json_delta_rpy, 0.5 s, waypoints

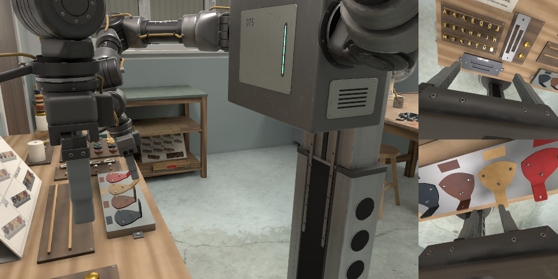R 382 -269 74, -21 1 -98, -4 -100 0, 42. L 535 249 273, 0 0 -100, 0 -100 0, 110. Base. Camera 539 656 450, -37 -88 -29, -92 39 1

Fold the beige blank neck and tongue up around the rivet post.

{"right": {"position": {"x": -5.6, "y": -32.8, "z": -32.3}, "rotation": {"roll": -0.4, "pitch": -11.8, "yaw": 0.1}}, "left": {"position": {"x": 0.4, "y": 0.5, "z": -0.4}}}
